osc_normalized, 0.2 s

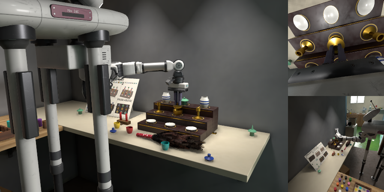R 780 -96 162, 0 0 -100, -4 100 0, 13. Base. Camera -444 -776 485, 78 59 -20, 60 -80 -2

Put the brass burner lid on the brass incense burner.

[-0.001, 0.001, -0.072, 0.002, -0.019, -0.014, 1.00, 0.000, 0.000, 0.000]
